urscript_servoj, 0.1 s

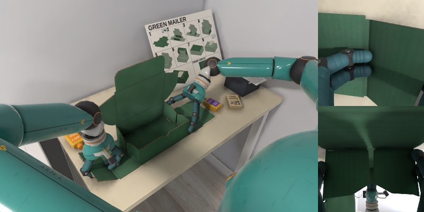R joints 73 71 -53 91 -52 60 13, 517 -158 31, -6 77 -63, -100 -9 -1, 126, tips 0 -76 144, 12 67 148, -12 75 146. L joints 127 60 -116 105 -75 51 152, 499 145 3, 0 -11 -99, -1 99 -11, 20, tips 0 30 130, 12 -7 130, -12 -6 129. Torso joints 385. Base. Camera 62 297 617, 60 -49 -64, -62 -78 2
servoj([1.2666, 1.2394, -0.9299, 1.5929, -0.9030, 1.0556, 0.2321]) # right
rq_move(0) # right
set_thumb([0.000, -0.076, 0.144]) # right
set_index([0.012, 0.067, 0.148]) # right
set_middle([-0.012, 0.075, 0.146]) # right
servoj([2.2163, 1.0525, -2.0185, 1.8333, -1.3162, 0.8970, 2.6613]) # left
rq_move(215) # left
set_thumb([0.000, 0.030, 0.130]) # left
set_index([0.012, -0.007, 0.130]) # left
set_middle([-0.012, -0.006, 0.129]) # left
set_torso([0.385])
set_base([0.000, 0.000, 0.0000])

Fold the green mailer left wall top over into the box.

servoj([1.2676, 1.2367, -0.9330, 1.5858, -0.9029, 1.0636, 0.2316]) # right
rq_move(22) # right
set_thumb([0.000, -0.063, 0.149]) # right
set_index([0.012, 0.067, 0.149]) # right
set_middle([-0.012, 0.057, 0.151]) # right
servoj([2.2224, 1.0514, -2.0088, 1.8332, -1.3024, 0.9060, 2.6603]) # left
rq_move(217) # left
set_thumb([0.000, 0.031, 0.130]) # left
set_index([0.012, -0.005, 0.129]) # left
set_middle([-0.012, -0.006, 0.130]) # left
set_base([0.000, 0.000, 0.0001])
